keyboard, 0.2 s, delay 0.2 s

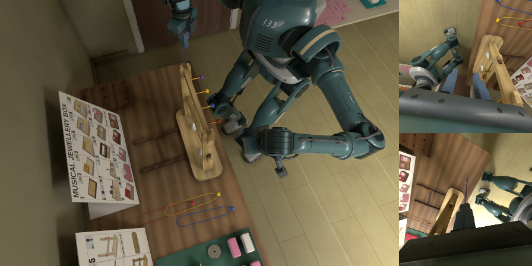R -66 765 734, 1 100 -5, 54 4 84, 0. L 158 784 349, -9 91 41, -98 0 -20, 35. Base. Camera 1097, -1 90 44, 100 2 0

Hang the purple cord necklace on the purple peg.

R> d23 r8 s26 k4 e9
